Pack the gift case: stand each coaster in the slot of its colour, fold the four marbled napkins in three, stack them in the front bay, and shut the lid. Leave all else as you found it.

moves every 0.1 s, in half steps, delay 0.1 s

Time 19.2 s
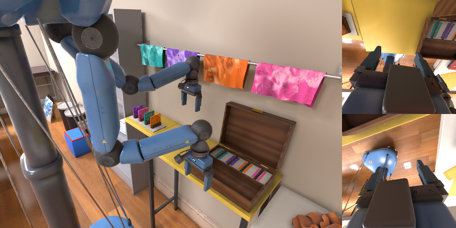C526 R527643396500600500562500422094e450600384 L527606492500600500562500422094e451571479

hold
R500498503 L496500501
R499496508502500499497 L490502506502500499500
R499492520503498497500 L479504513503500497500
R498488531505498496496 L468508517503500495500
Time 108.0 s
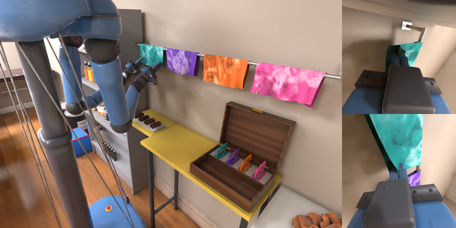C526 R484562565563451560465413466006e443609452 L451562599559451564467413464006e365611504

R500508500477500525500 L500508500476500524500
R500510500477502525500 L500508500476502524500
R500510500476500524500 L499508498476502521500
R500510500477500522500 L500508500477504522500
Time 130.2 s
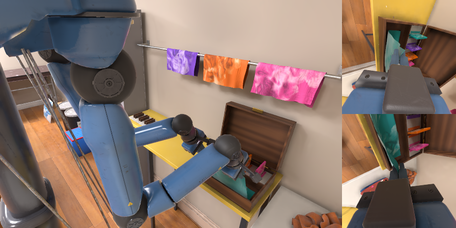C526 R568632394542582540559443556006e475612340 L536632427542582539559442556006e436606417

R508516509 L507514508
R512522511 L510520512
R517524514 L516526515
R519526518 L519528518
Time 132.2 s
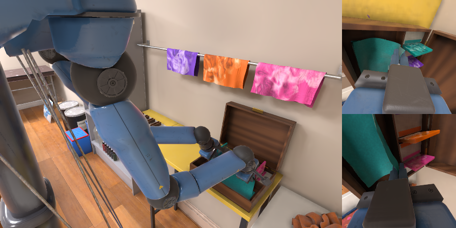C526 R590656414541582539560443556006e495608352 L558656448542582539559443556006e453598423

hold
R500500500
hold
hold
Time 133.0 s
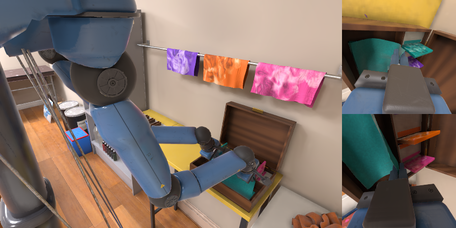C526 R590657415542582540559443556006e496608352 L559657449542582539559443556006e455597424

hold
hold
hold
hold
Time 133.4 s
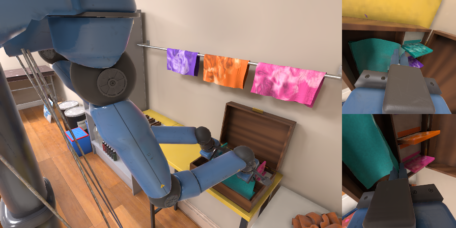C526 R590657415542582540559443556006e496608352 L558657449542582539559443556006e455597424

R499502498 L500502500
R497506497 L499506498
R493514495 L495512494
R491518492 L491518492
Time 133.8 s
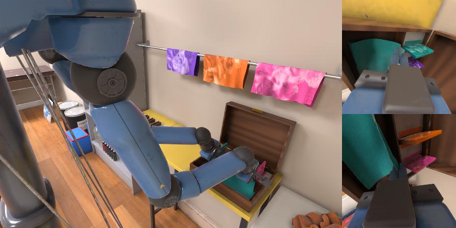C526 R590658415541582540559443556006e496608352 L558658449542582539559443557006e455597424

R487518488 L487518488
R484516485 L483516483
R480512480 L479512481
R476508478 L476510478
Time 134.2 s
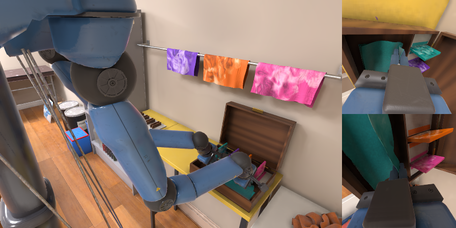C526 R587662412541582540559443556006e493609350 L555662446542582539559443556006e452599423

R476506478 L475510477
R478506477 L478506477
R479508479 L479506481
R483506483 L483506483
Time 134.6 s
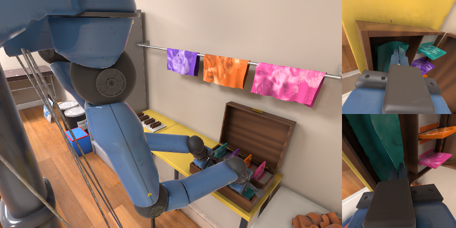C526 R582663407542582540559443556006e487610347 L550663441542582539559442556006e447602421

R488504489 L487504488
R492502494 L492502494
hold
L499500498
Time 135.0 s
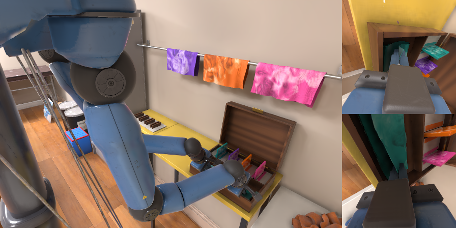C526 R579664405542582540559443556006e484611345 L548664438542582539559443556006e444603420

hold
hold
hold
hold
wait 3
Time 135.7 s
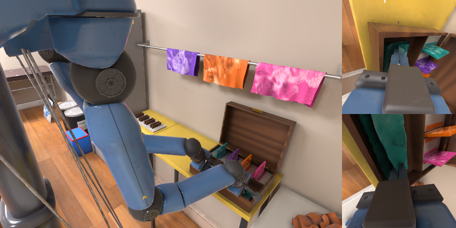C526 R579664405542582540559443556006e484611345 L548664438542582539559443556006e444603420

hold
hold
R499500498500500500514 L500500500500500500514
hold
R500498500
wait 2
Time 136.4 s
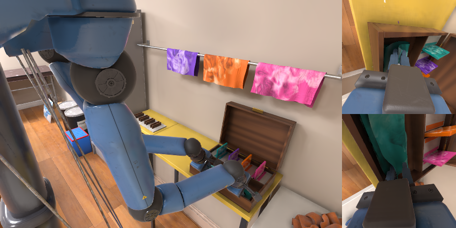C526 R579664405542582540559443556020e484611345 L548664438542582539559443556017e444603420

hold
hold
hold
R497496497 L497494497
R495490494 L493490495
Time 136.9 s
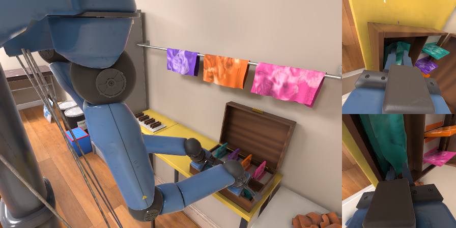C526 R579664405541582540559443556020e484611345 L548664438542582539559443556020e444603420

R489482491 L489484491
R487476488 L485476486
R483470483 L483468483
R479464481 L481464482
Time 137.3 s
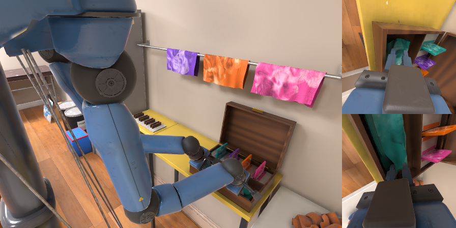C526 R577660402542582540559443556020e482611343 L545660436542582539559443556020e442604420

R477458480 L477458480
R479456479 L477456480
R483464483 L483466483
R488478489 L490478488
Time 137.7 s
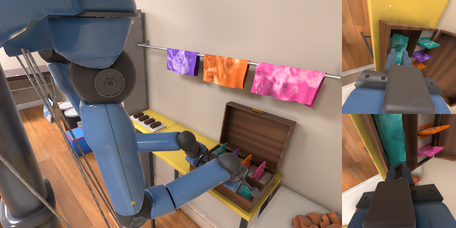C526 R572651398542582540559442556020e477612341 L540651432542582539559443556020e437606419

R496490495 L493490495
hold
hold
hold
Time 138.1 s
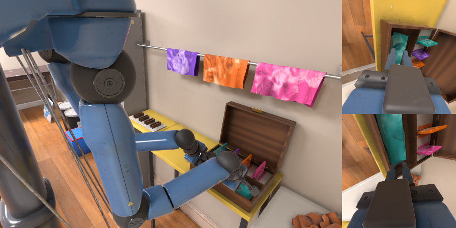C526 R571649397541582540560443556020e475612340 L539649431542582539559443556020e436607418

hold
R495494504500500500503 L497494505500500500503
R494488511502500499508 L494488511502500499508
R489478520 L489478520
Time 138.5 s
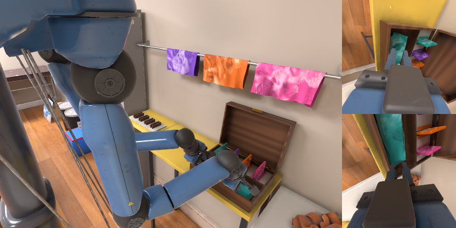C526 R571648397542582540560443556020e475612340 L539648431542582539559442556020e435607419

R482470528502500496514 L482470531503500497514
R476462539503500495500 L474462541505500496500
R469458550506500495505 L467458550506500495505
R463452558508500493500 L463452561506500492500
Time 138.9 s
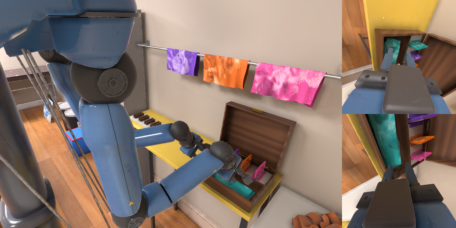C526 R567641405544580541558439555039e474612340 L534641439544580541558440555039e431608420

R458450565509500492500 L457450566508500491500
R455452570509500489500 L452452570509502489500
R454454572509500489500 L451454574511502488500
R451456572512498490500 L451456574512502490500
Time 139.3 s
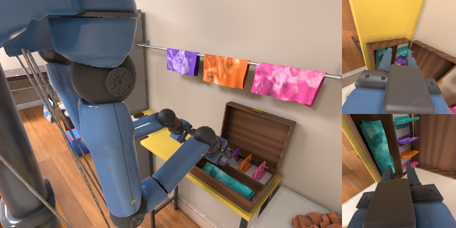C526 R557631419550574546553432551039e473612340 L525630454550574545554432550039e420611423

R451456574512498490500 L451458574512502490503
R449458573511500488500 L449460573511502488500
R452458573511500488500 L448458574511500488500
R451458572512500490500 L451458574511500488500
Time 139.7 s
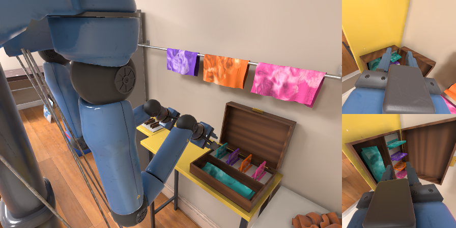C526 R546621436556565552547424545039e474612342 L513621470557565550548424544042e409612424

R452458570512500490500 L451458572512502487500
R454460566512498487500 L454460566515500487500
R457460561515498484500 L457460561515498484500
R462462554517500483500 L462460554517498483500
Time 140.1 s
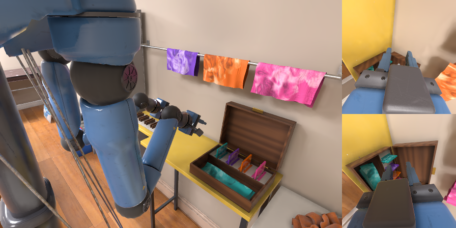C526 R536612451561554558539416537039e475612347 L503612486564554556540416535042e400612421

R465462548520500480500 L464462547518498481500
R469464540521500479500 L467464542521496479500
R472464535522500476500 L472466538522496476500
R473466534522500476500 L473466534523496475500
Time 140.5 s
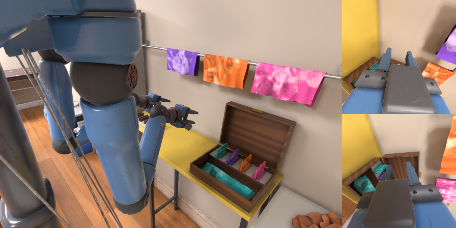C526 R528604461568535564525406524039e474611350 L495604496569535563526406523042e394611416

R474466531523498478500 L474466531523494475500
R475466527524498476500 L474466528524494476500
R477468525523500475500 L477468525524496476500
R479470521522500476500 L480470520523496475500
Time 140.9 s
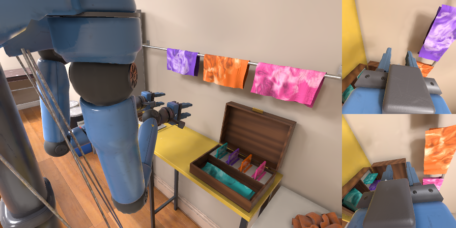C526 R523596468572510569507401507039e473611350 L489596503571510569507400506042e390610410

R482470519522500476500 L480472517523496475500
R483472514523500478500 L483474514524496476500
R485474510523500478500 L486476512524496476500
R488476508522500476500 L490478506524498476500
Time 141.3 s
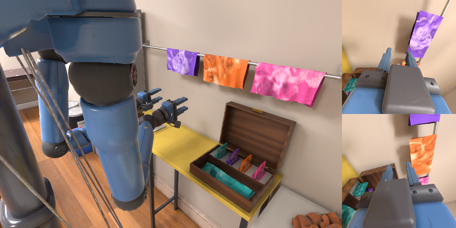C526 R518590471572486568490401490039e472611352 L486591506569484571489401489042e390610408

R490478506522500476500 L488478505526498478500
R490478504523500478500 L488478505524496476500
R490476504523500478500 L490478504524496476500
R490478504520500477500 L490480501524498476500
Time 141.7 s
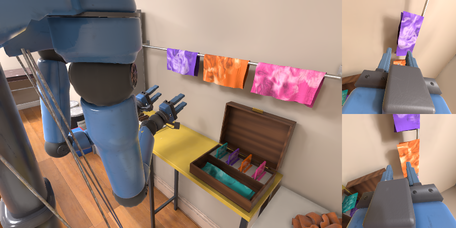C526 R516585473567462564473407474039e472611355 L483586507562459567472409470042e392610409

R489480502520500477500 L490482501526500475500
R490480501521500479500 L492484499524502476500
R493482498520500480500 L493484498524502476500
R495482497519500479500 L495484497524502476500
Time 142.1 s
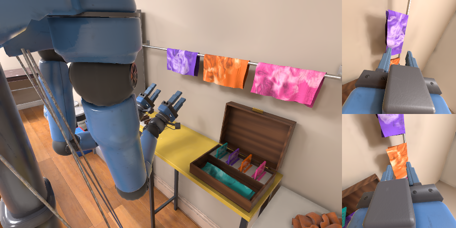C526 R514581473559442556458418460039e473610360 L481582507553437557457422454042e396611414

R493484495519500479500 L496484495524502476500
R493486495520500480500 L498486494524504476500
R496486495520500480500 L496488495524504476500
R496486495518500481500 L496488495521504479500
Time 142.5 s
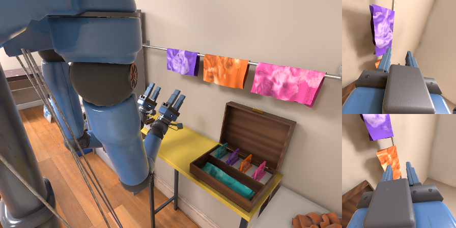C526 R512578472549426546447432449039e474608366 L480579506541419542443441443042e403612421

R495490497515500484500 L496490495518504481500
R496492495512500487500 L496492495515502484500
R496492495509500489500 L497494497514502488500
R497494497506500492500 L497494497509502492500
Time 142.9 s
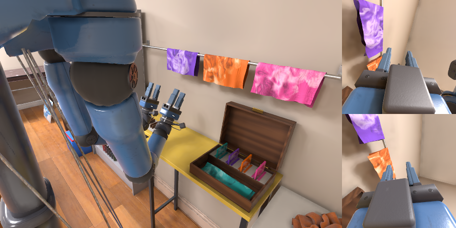C526 R512576472540416538440445442039e476606372 L479578505530409530435458437042e410612429

R499496498505500496500 L499496498506502495500
hold
hold
hold
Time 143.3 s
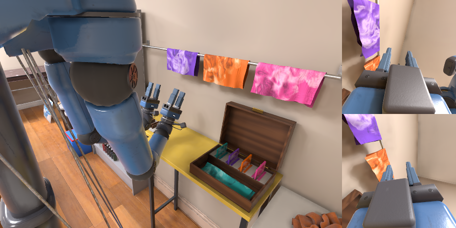C526 R511575471538414536438448441039e477605374 L479577505527407526433462436042e412611432

B502501500
B506503500
B512507500
B519511500
B525515500
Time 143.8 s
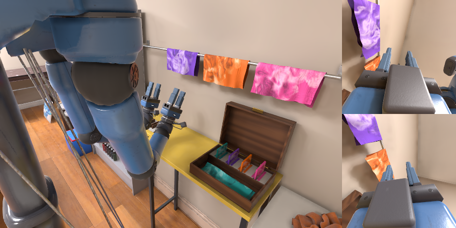C526 R512575473537414535438448441039e478605377 L480576507527407526433463436042e413611434

B529517500
R502502506 B531519500
B533520500
B534521500
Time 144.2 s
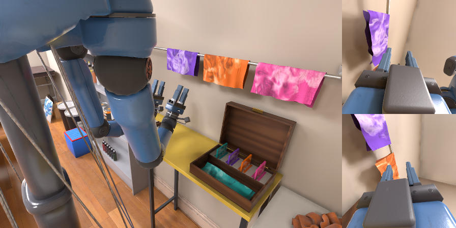C526 R518575488538415536438448441039e483605390 L486577521528407526433462436042e418611448

B534520500
B532519501
B529517501
B524515500
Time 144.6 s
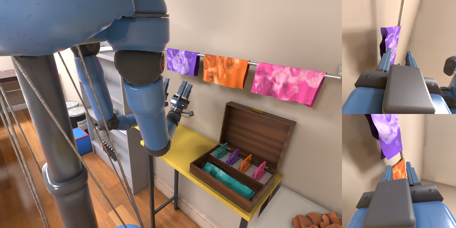C526 R524575504538415536438448441039e489605406 L492577538527407526433462436042e425611464

B519511500
B514508500
R496496493502500499500 B508504500
hold
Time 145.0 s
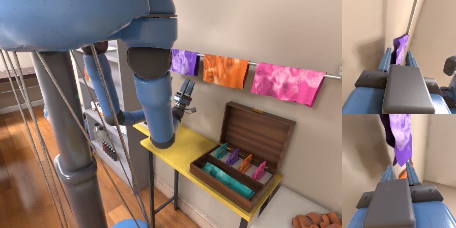C526 R527575514538415536438448441039e493605416 L495577548527407526433462436042e428611474

hold
hold
hold
hold
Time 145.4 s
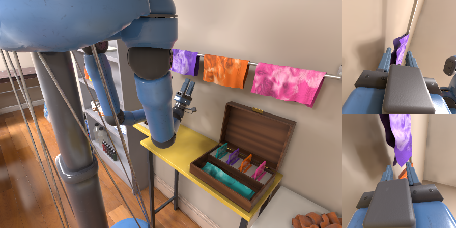C526 R527575514537414535438449441039e494605417 L496577548527407526433462436042e429611474

hold
R503496500 L500496503
R506490498498500501500 L497488503
R512484495497500503500 L495480504
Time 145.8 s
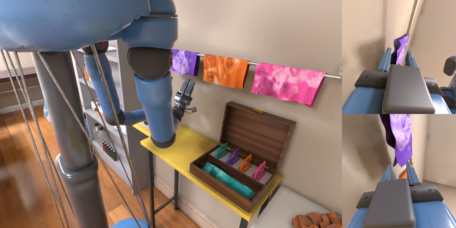C526 R528575514537414536438449441039e494605417 L496577548528407526433462436042e428611474

R513476494497500503500 L495472507
R513472497 L497470508
R513472500498502501500 L499470508
R508474503 L502470509
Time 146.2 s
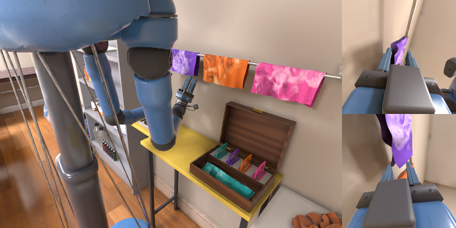C526 R530570514538415537439447442039e494606414 L495571550527407526433462436042e428612474

R505474506498500501500 L505470506
R504476510 L505470503
R502478511 L505472503
R500480513 L505476506
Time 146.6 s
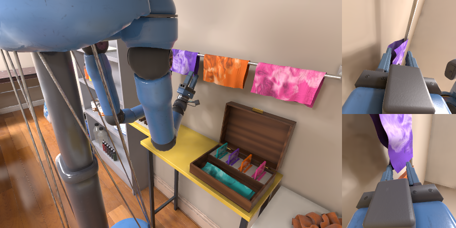C526 R532565515539416538439445443039e494606415 L496565551527407526433462436042e429611475

R502484514 L505478506
R502488511 L505484506
R501492507 L504490505
hold
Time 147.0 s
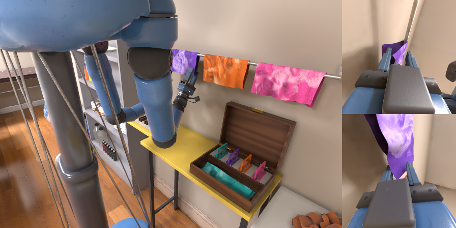C526 R532561518539416538439445443039e495604417 L497560552527407526433462436042e430611476

hold
hold
hold
hold
L500498497
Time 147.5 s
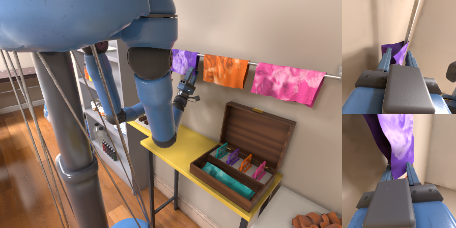C526 R532561518539416538439445443039e495604418 L497560553527407526433462436042e430611476

hold
hold
hold
R500500500500500500490 L500500500500500500460
R500500500500500500490 L500500500500500500460
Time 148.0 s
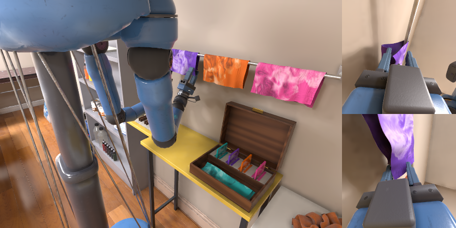C526 R532561518539416538439445443039e495604418 L497559552528407526433462436042e430611476

R500498500500500500490 L500500500500500500460
L499500498500500500462
R499500498500500500490
R499500498500500500490
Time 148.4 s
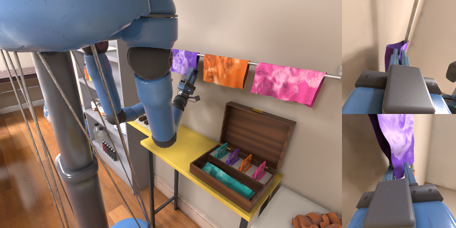C526 R532561518539416538439445443029e495604418 L497560552528407526433462436006e429611476

R500500500500500500490 L500498500
R500500500500500500490
R500500500500500500490
R500498500500500500493
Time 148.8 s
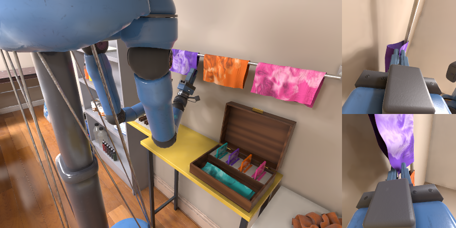C526 R532561518539416538439445443013e495604418 L497560552528407526433462436006e429611476

R500498500500500500494
hold
hold
hold
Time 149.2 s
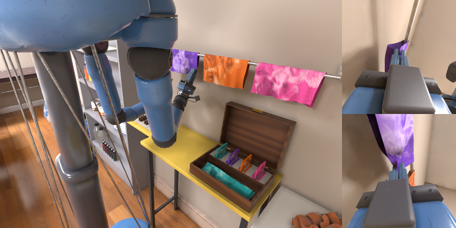C526 R532561518539416538439445443006e495604418 L497560552528407526433462436006e429611476

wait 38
R499500498500500503500 L499500498498500501500
R497500497497500505500 L499500498495498504500
R496502495492500507500 L496500498491498508500
R495502494491500508500 L495502497486496512500
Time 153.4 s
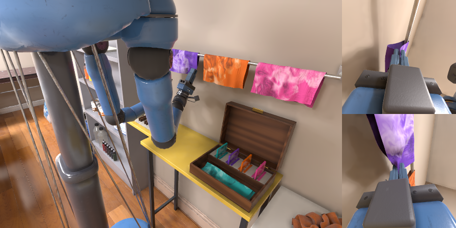C526 R532561518542418539440443444006e494605417 L497560552529409529434459437006e429611475

R493500492488500513500 L493502495483494517500
R493502492486500517500 L493504495479494521500
R491502492483500517500 L493506495476494524500
R491504492482500519500 L493506495476494524500
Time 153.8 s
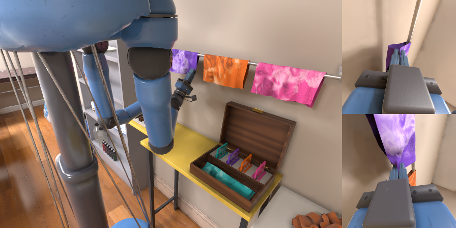C526 R531561517550427547447431450006e492607411 L496560552540419542444442441006e422612467

R491506489482500519500 L493506495476494524500
R492506491482500519500 L493506495474494522500
R491506492483500520500 L492508494474496522500
R491506492481500521500 L492508494474498522500
